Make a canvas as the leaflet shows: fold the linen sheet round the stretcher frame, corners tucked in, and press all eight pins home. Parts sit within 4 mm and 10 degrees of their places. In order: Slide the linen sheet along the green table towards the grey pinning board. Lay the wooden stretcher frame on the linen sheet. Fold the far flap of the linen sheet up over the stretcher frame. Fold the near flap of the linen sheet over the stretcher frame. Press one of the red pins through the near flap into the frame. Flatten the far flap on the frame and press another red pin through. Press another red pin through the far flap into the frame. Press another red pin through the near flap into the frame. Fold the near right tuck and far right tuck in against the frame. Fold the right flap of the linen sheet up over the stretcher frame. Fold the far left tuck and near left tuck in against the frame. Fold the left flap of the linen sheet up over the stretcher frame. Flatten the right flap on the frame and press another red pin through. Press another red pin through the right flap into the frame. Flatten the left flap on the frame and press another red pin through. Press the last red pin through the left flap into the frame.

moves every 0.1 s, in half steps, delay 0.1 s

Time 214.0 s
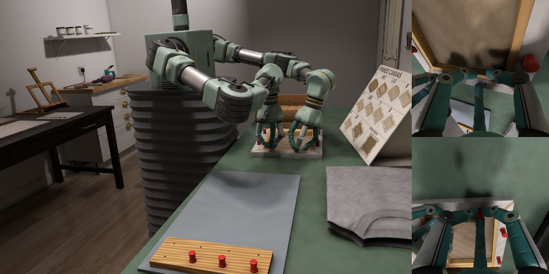C517 R549599533500600500436500577007t500487644i510505644m491505644e514546473 L572603531466594495592535517023t500520644i513492643m482486644e577538602

R498510502
hold
hold
hold
R498508502t500516491i481489487m520488486
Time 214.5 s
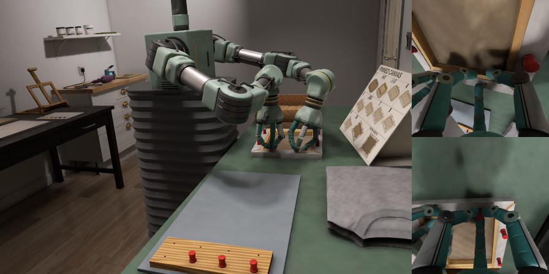C517 R549600534500600500436500577007t500488644i510505643m491505644e514547473 L572603531466594495592535517023t500521644i513492643m482486644e577538602

R498514502t500517490i480489485m521488484
R498518502i479489485
R498522502m521488484
R498524502
R498524502e496508500
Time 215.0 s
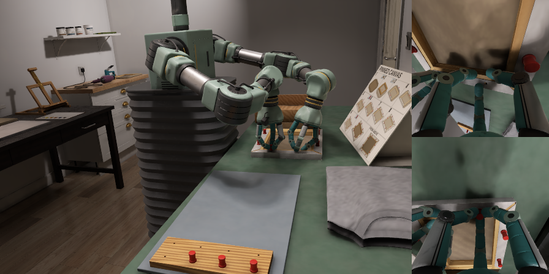C517 R549602534501600500436500577006t500488644i509505643m491505643e513548474 L572603531466594495592535517023t500521644i513492643m482486644e577538602

R498520502e498504500
hold
hold
hold
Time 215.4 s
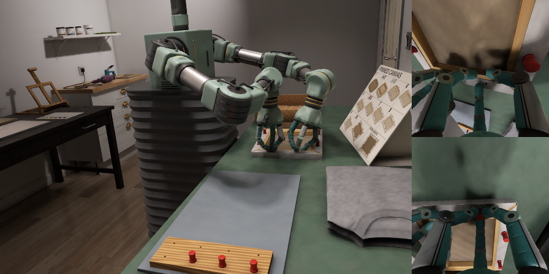C517 R549602534501600500436501577006t500488643i509505643m491505643e514547473 L572603531466594495592535517023t500521645i513492643m482486644e577538602

hold
R498510502t500508496i488493494m511493494 L498502506
R498502502t500499500i499500500m501500500 L498490506
R498496502t500499500i501501500m499500500 L498472506t500507501i508496502m496501501
R498490502t500498500i502501500m498501500 L500452504t500521503i521488504m484493503
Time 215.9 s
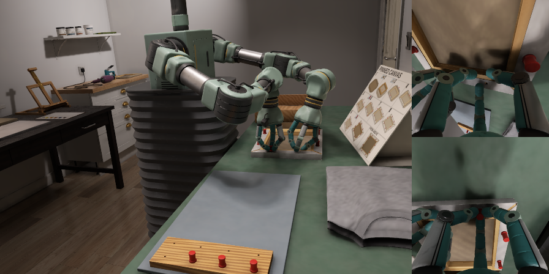C517 R549602534501600500436500577008t500487644i510506643m490506643e514547473 L572603531466594495592535517024t500521645i514492644m481487645e577538602

R496472502 L502424502t500528502i529483503m475487502
R494450500t500499500 L504404502t500523501i524486501m478488501
R483430487 L510406499
R470420466 L516420499
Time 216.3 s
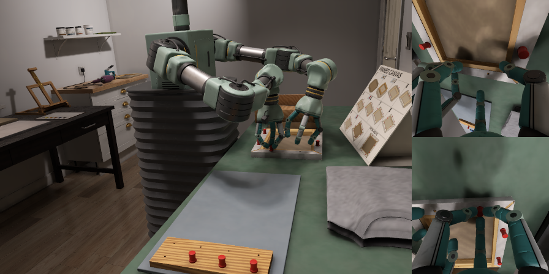C517 R549597533500600500436500577012t500485644i512507643m489507643e514544472 L573591531466594496592534517083t500550647i543476647m457476647e579530603

R447428436t500497501i503502501m497502501 L516448499
R429442409t500495502i504503502m495503502 Lm499499500
R414458392i505503503m495503503 L502488500
R408464386t500496502m496502502
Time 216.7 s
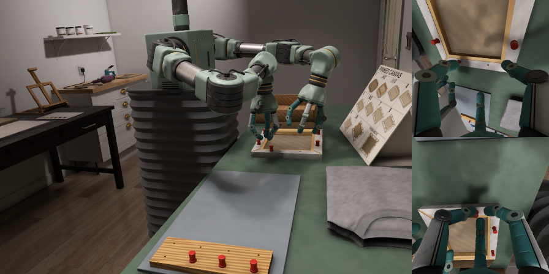C517 R541588524500600500436500577019t500482645i515509645m485508644e508538466 L575585531466594496592534517087t500552647i545474647m456475647e579525602

R404468385i503501501
R404468387m498501501
R398472389i501501500
R392476395
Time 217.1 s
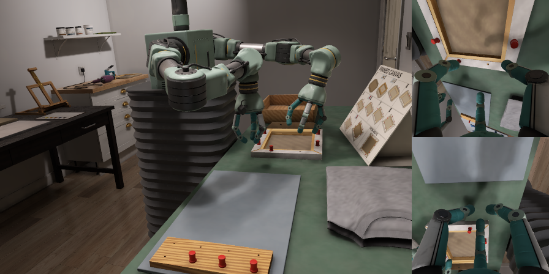C517 R527583505501600500436500577025t500479646i518510646m482510646e485531454 L575584530466594496592534517087t500552647i545474647m455474647e579525602

R383484404
R376488413
R368494421
R363498430
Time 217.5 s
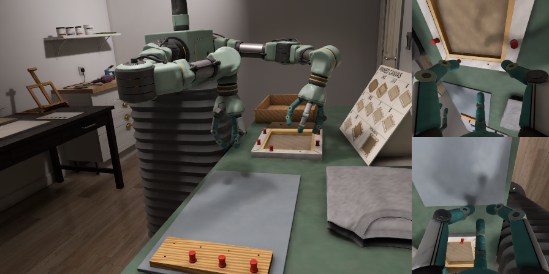C517 R509581490500600500436500577026t500479647i518511646m482510647e456524449 L575584530466594496592534517087t500552647i545474647m455474647e579525602

R359502434
R359504436
R357504438
R359504438e344422593
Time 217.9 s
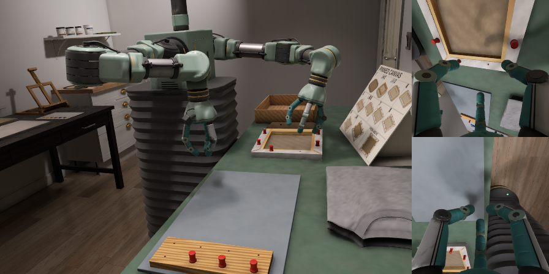C517 R488582479500600500436500577026t500479647i518511646m482510647e426512455 L575584530466594496592534517087t500552647i545474647m455474647e579525602

R357504438e365430600
R357504438e381440603 Le497508492
R357504438e397446604
R357504438e413450600
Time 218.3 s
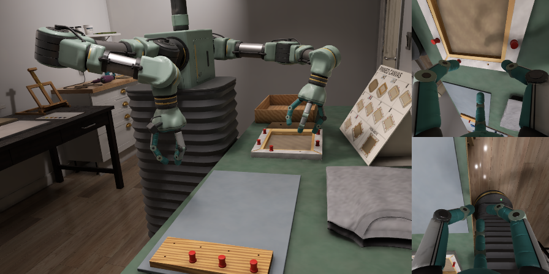C517 R464583468500600500436500577026t500479647i518511646m482510647e398498475 L575584530466594496592534517087t500552647i545474647m455474647e579526602

R359504438e430462591
R359504436e442468582
R359504438e455474571
R357504438e464484561
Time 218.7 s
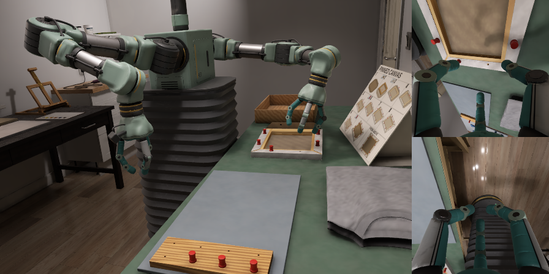C517 R445584459500600500436500577026t500479647i518511646m482510647e390493486 L575584531466594496592534517087t500552647i545474647m455474647e579526602

R357504438e470488552
R357504438e477498540
R357504438e482504529
R361504440e485512519
